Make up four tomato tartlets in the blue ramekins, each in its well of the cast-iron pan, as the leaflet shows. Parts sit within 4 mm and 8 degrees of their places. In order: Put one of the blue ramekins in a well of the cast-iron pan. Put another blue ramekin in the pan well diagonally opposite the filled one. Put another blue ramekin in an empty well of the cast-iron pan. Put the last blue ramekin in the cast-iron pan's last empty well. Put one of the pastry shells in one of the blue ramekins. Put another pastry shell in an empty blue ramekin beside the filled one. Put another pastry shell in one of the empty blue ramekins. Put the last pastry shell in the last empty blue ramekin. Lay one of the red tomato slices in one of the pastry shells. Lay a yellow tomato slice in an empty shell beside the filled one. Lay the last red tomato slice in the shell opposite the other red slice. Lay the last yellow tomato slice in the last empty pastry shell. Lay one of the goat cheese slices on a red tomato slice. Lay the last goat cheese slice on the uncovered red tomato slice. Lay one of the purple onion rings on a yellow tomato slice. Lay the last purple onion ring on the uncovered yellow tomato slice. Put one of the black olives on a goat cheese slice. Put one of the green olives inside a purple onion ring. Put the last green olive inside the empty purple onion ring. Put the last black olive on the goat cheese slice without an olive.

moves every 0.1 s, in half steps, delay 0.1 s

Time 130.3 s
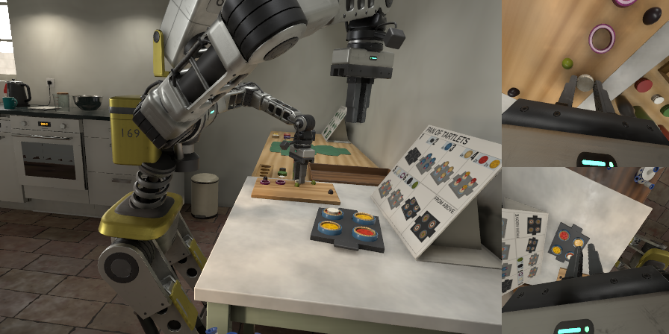C515 R551516407500600500410500456012e502481357 L548587536500600500467500594031e494510580

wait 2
L500490500
L501480498
L503472488500506500500
L505468473500512500500
L512472451500516500500
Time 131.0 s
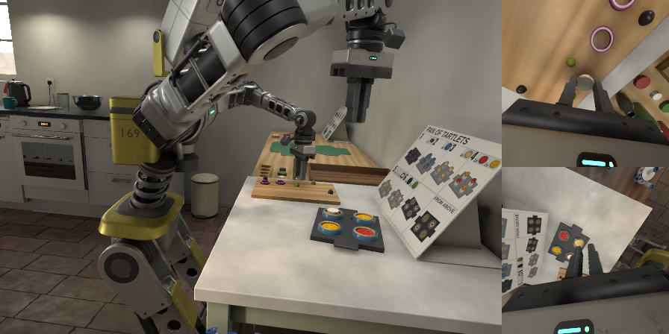C515 R551516407500600500410500456012e502481357 L548581533500600500471500596031e495509579

L518482431500520500500
L520494416500522500500
L520498409500522500500
L521500407500520500500e566486437
L524500406500520500500e562486433
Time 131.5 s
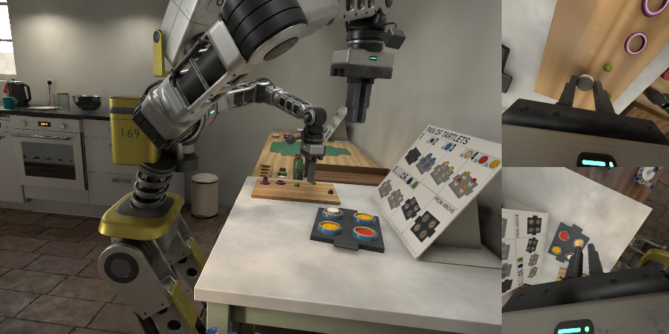C515 R551516407500600500410500456012e502481357 L553579514500600500488500599031e508506570

L524500406500520500500
L522500405498520499500
L521500407498520499500
L523500408500522500500
L524500406500522500500
